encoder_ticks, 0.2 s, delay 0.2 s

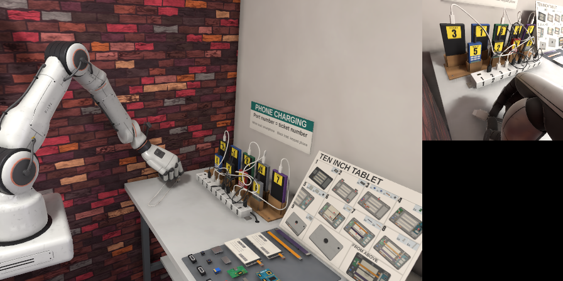R joints -39 37 106 119 -42 -11, 641 321 27, 29 31 -91, 64 -76 -6, 0, tips 24 56 155, 26 75 157, 9 62 93, -14 59 83, -31 58 75. Torso joints 568. Base. Camera 134 -944 662, 46 83 -32, 88 -48 3
1603,2469,3252,3405,1575,1923,0,24,56,155,26,75,157,9,62,93,-14,59,83,-31,58,75,568,0,0,2048

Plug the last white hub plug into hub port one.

1613,2399,3317,3397,1573,1925,0,25,63,152,27,70,154,9,63,90,-14,61,80,-30,59,73,569,0,0,2048
